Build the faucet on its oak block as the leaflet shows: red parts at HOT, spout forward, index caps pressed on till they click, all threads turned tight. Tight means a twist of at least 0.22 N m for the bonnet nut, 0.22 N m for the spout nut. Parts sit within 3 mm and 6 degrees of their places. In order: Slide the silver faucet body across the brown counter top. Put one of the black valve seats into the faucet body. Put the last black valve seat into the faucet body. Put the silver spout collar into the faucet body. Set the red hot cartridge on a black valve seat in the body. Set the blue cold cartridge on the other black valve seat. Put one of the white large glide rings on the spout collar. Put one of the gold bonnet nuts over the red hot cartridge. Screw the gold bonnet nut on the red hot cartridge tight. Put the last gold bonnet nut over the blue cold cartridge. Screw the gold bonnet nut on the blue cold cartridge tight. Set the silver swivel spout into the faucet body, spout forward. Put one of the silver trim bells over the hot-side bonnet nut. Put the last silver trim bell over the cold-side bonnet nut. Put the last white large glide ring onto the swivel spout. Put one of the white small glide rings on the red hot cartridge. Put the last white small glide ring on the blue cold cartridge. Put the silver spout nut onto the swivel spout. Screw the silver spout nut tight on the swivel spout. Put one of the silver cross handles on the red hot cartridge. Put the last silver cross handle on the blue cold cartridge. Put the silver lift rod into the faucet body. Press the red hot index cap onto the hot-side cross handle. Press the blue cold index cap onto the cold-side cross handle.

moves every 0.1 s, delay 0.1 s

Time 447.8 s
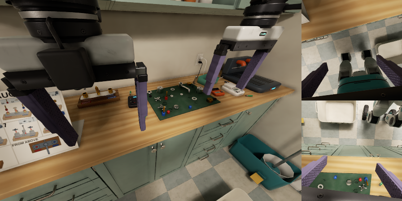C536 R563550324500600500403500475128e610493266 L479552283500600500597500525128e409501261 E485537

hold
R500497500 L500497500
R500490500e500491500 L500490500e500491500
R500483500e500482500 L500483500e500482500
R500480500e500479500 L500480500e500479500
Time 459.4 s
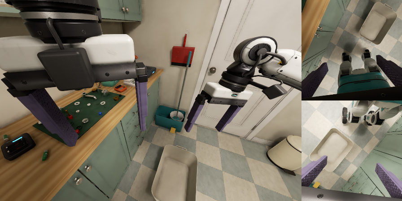C536 R549584309485598491403484483128e624540283 L479552282500600500597500525128e409501261 E485537

R495500500504496494500e491488510
R497499500504497494500e492487508
R498499500503497494500
R499499500503497495500e493490506
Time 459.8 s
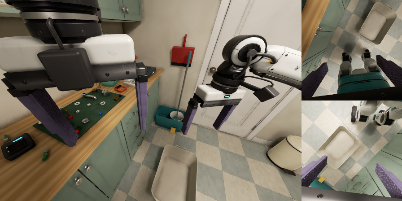C536 R548585309494600496403493478128e620536287 L479553282500600500597500525128e409501261 E485537

R499499501503498496500
Re497492501
R500499500501500499500
R500499500501500499500
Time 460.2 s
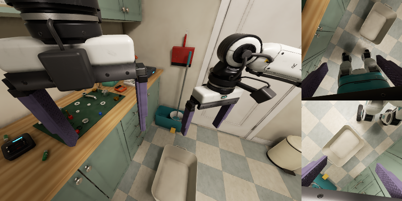C536 R547584310499600500403499475128e618532289 L479553282500600500597500525128e409501261 E485537

R500500500
hold
hold
B500500502
B499500508
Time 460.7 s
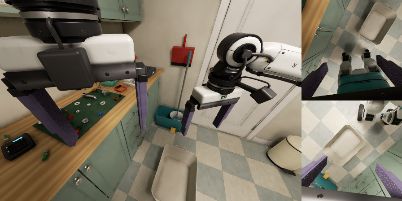C536 R547584310500600500403500475128e618532289 L479552282500600500597500525128e409501261 E485537

B498500518
B497500529
B496500539
R499500500 L499500500 B495500548
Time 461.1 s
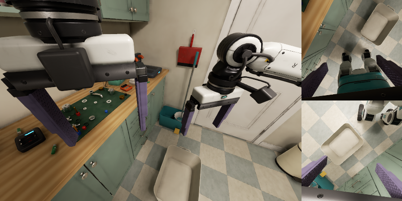C536 R547584310500600500403500475128e619532287 L479552282500600500597500525128e410501262 E485537

B494500556
B493499563
B493499569
R500500500 L500500499 B493499573
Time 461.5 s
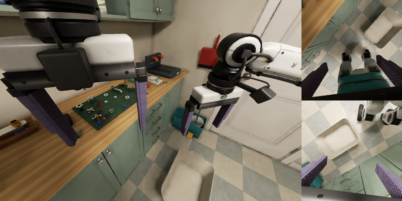C536 R547584310500600500403500475128e620532286 L479552282500600500597500525128e410501263 E485537

R499500501500499500500 B492500576
B492500578
R500499499500500500500 B492500578
B492499577
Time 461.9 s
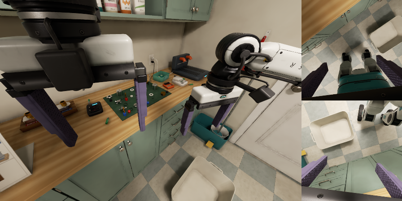C536 R547584310500600500403500474128e620532286 L479552282500600500597500525128e410501264 E485537

R500500500 B492499575
B492499572
B493500567
B494500560
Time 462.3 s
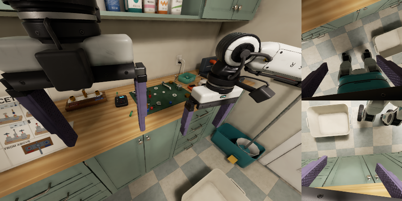C536 R547584310500600500403500475128e619532287 L479552282500600500597500525128e410501263 E485537

R501500500 B494500553
B495500545
B496500536
B498500525
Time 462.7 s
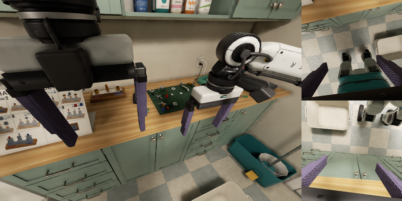C536 R547584310500600500403500475128e618532289 L479552282500600500597500525128e409501261 E485537

L501500501 B499500515
R501500500 B501500505
B508500496
R501500500 B521499488
